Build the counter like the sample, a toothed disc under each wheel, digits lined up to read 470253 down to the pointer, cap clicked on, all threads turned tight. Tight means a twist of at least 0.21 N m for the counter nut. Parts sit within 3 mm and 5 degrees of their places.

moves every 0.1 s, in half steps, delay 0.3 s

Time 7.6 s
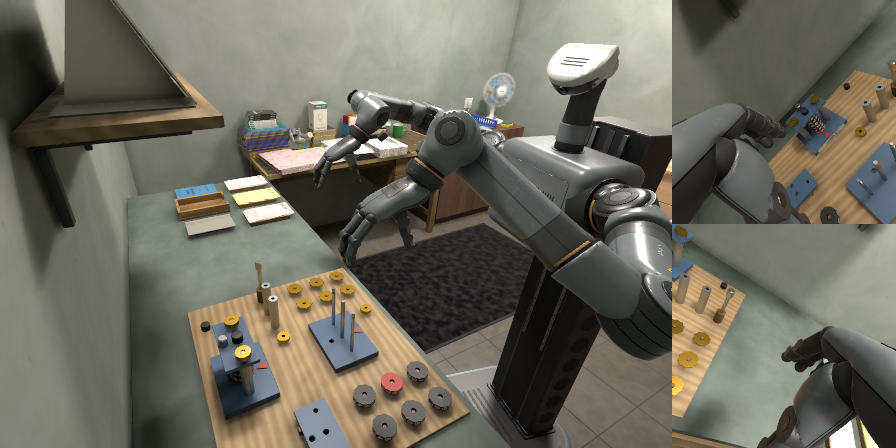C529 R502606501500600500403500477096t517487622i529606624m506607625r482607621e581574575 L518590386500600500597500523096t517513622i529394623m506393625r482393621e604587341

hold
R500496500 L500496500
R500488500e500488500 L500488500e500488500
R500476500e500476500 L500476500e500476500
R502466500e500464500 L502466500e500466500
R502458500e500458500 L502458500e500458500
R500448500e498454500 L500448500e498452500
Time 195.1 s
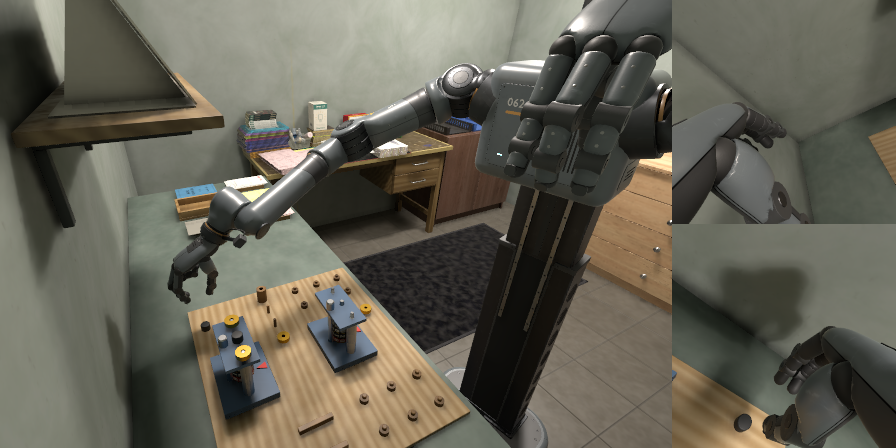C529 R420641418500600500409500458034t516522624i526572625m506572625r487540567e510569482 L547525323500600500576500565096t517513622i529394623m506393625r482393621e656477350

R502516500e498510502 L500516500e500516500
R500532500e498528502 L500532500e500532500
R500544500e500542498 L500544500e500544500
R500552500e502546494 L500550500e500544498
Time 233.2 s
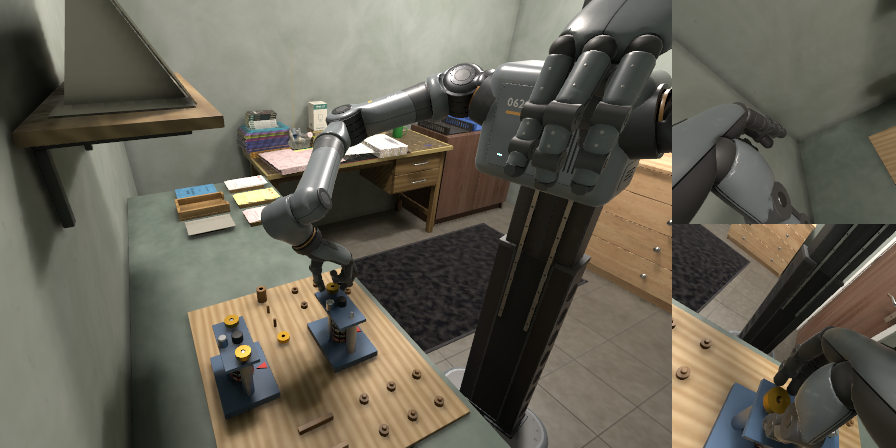C529 R498634417500600499590500543031t517523624i526570625m506570624r487541567e507560482 L547525323500600500576500565096t517513622i529394623m506393625r482393621e656477350

hold
hold
hold
hold
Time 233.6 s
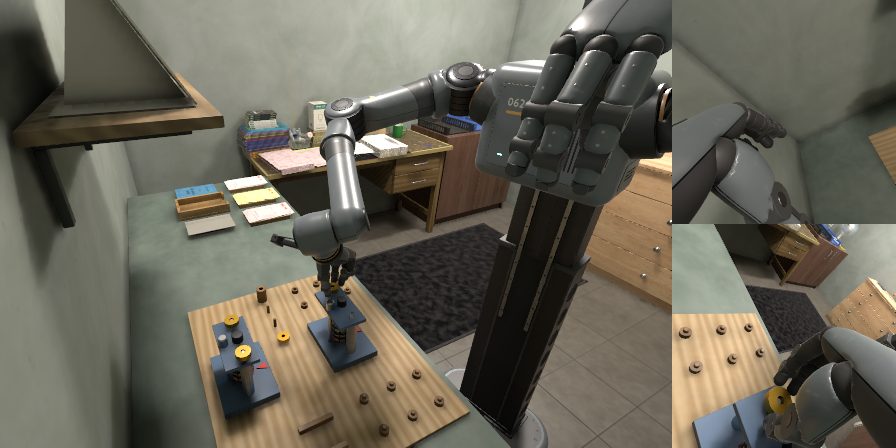C529 R498635417500600500544500590031t517523624i526570625m506570624r487541567e505555473 L547525323500600500576500565096t517513622i529394623m506393625r482393621e656477350

R500500498508500497500t500503500i500497500m500498500e500490476
R498498496517500493500t500506500i499494500m500495500e502482454
R496496496512500495500
R500498500504502498500t500501500i499494500m500495500
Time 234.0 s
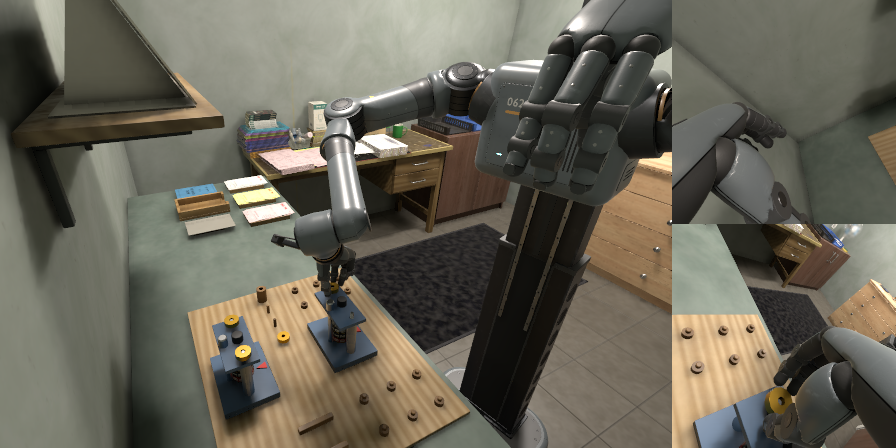C529 R498635418500600500544500590031t517523624i526570625m506570624r487541567e505555473 L547525323500600500576500565096t517513622i529394623m506393625r482393621e656477350

R500500502500516500500t500503499i500497499m500499499
R500500502500534500500t501509497i500495498m500497498r500500498
R498500502500568500500t502515496i500494498m500495498r500500497
R498500500500598500500t502516496i499493498m500494498e495502536
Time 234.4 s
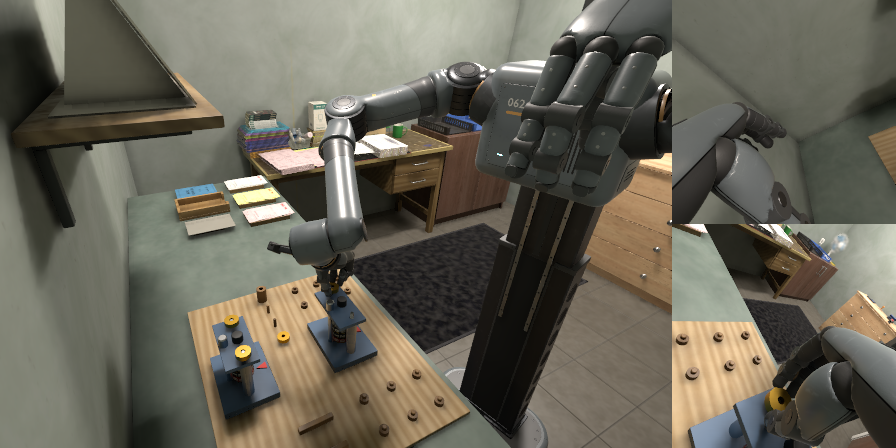C529 R498635417503600508544491589024t517526624i525566625m506567625r487541567e506552467 L547526323500600500576500565096t517513622i529394623m506393625r482393621e656477350

R498498502498612498500r500500497
R498498502498616498500m500493498r500500497
R498498502498616500500
R500498502498616500500r500500497
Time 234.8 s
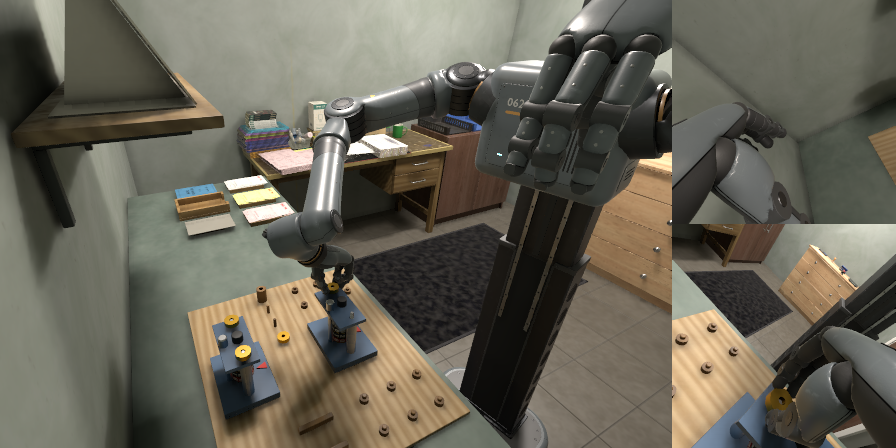C529 R498635418506600506580492559021t516528623i525565625m506567624r487541564e505553471 L547525323500600500576500565096t517513622i529394623m506393625r482393621e656477350

R500498502498616500500e512470609
R498498502498614500500
R498498502498610500500t501513496r500501497
R498498502498606500500
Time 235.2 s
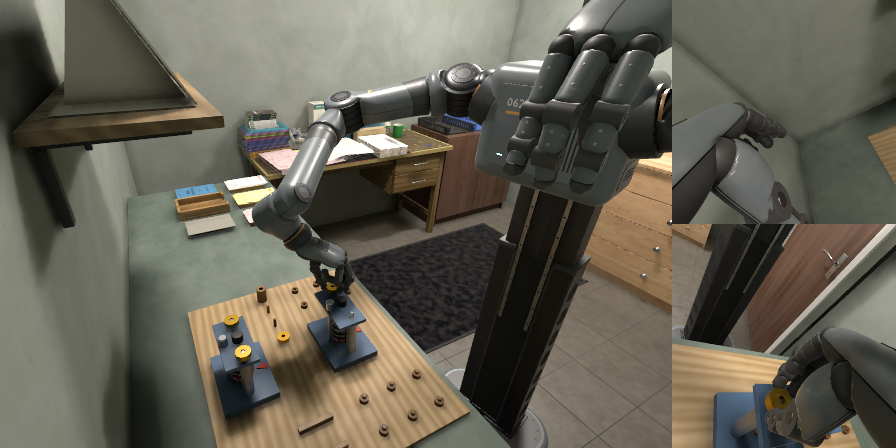C529 R498635418508600498597492477021t517529623i525566625m506567625r487541561e505553491 L547525324500600500576500565096t517513622i529394623m506393625r482393621e656477350

R498498500498580500500e518452552
R498496500498550500500
R496496500498534502500i499491498r500501499
R496498500498530502500
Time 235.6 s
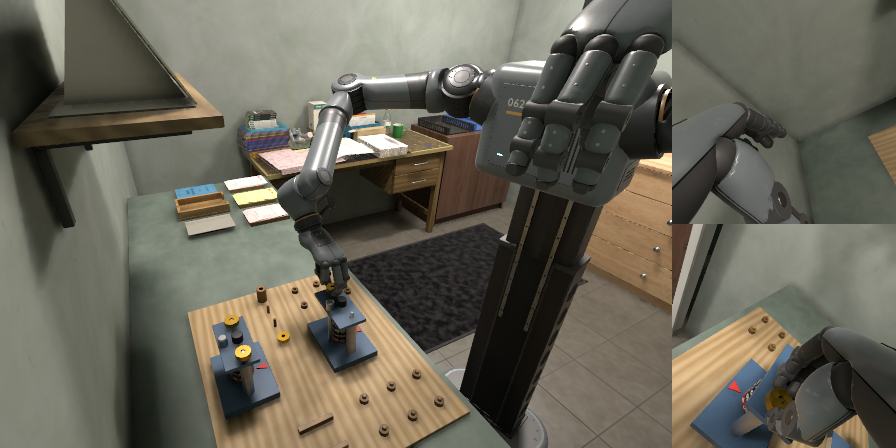C529 R498635418504600494549492413021t517529623i525566625m506567625r487541558e510544511 L547525323500600500576500565096t517513622i529394623m506393625r482393621e656477350

R496496500500530502500
R496496500500530502500
R498496498498530502500
R500496498498532502500
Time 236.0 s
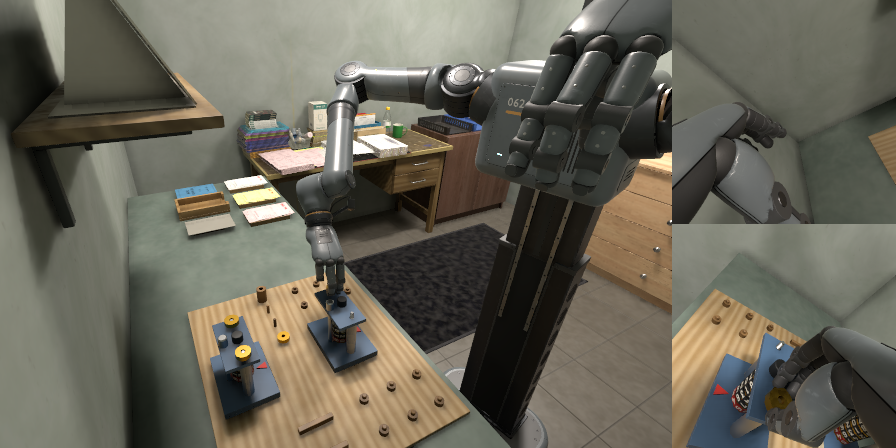C529 R498635418502600492519492402021t517529623i525566625m506566625r486542556e512538515 L547525323500600500576500565096t517513622i529394623m506393625r482393621e656477350

R500496500498538502500
R500496500498544500500
R498496500500548500500
R498496500500548502500
